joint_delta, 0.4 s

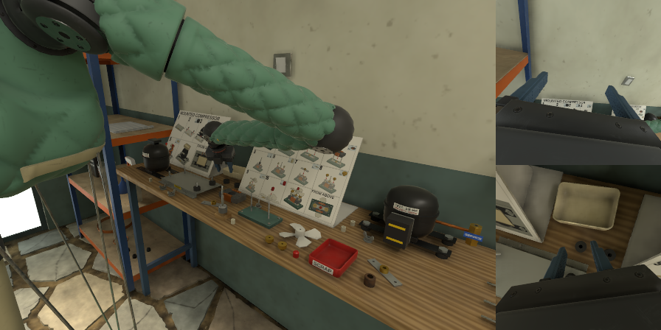R joints 57 41 -87 113 -148 69 66, 713 -76 68, 48 12 -87, 25 -97 0, 45. L joints 17 55 21 143 -117 61 24, 594 372 669, 91 -41 -7, -41 -91 3, 110. Torso joints 822. Base. Camera -228 -720 459, 83 47 -31, 49 -87 0

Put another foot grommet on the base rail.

R481491496470482476496500 L500500500500500500500500 B500500500
